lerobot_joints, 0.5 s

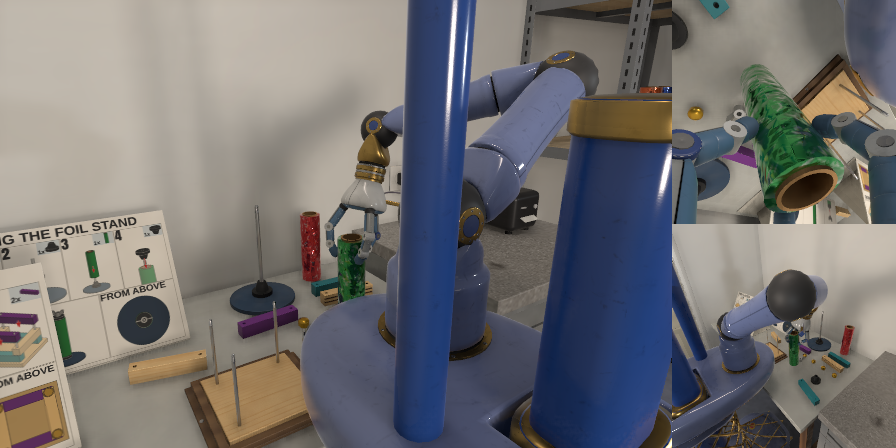R joints -87 -61 -88 132 -46 67 -74, 331 -59 216, -9 33 -94, -19 92 34, 51, tips 0 -32 146, 30 17 146, -29 17 146. Torso joints 590. Base. Camera -317 429 538, 78 -54 -30, -57 -82 -1
{"j1.pos": -86.5, "j2.pos": -60.8, "j3.pos": -87.8, "j4.pos": 132.0, "j5.pos": -46.0, "j6.pos": 66.6, "j7.pos": -73.7, "grip.pos": 36, "thumb_x.pos": 0.0, "thumb_y.pos": -32.0, "thumb_z.pos": 146.1, "index_x.pos": 30.2, "index_y.pos": 17.0, "index_z.pos": 146.1, "middle_x.pos": -29.3, "middle_y.pos": 17.3, "middle_z.pos": 146.2, "t1.pos": 590.3, "forward.pos": 0.0, "left.pos": 0.0, "turn_left.pos": 0.0}

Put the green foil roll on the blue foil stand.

{"j1.pos": -98.9, "j2.pos": -51.0, "j3.pos": -86.7, "j4.pos": 113.2, "j5.pos": -36.3, "j6.pos": 70.1, "j7.pos": -58.5, "grip.pos": 25, "thumb_x.pos": 0.0, "thumb_y.pos": -14.9, "thumb_z.pos": 140.1, "index_x.pos": 8.7, "index_y.pos": 5.4, "index_z.pos": 137.5, "middle_x.pos": -7.1, "middle_y.pos": 4.4, "middle_z.pos": 136.5, "t1.pos": 590.6, "forward.pos": 0.2, "left.pos": -0.2, "turn_left.pos": 0.0}
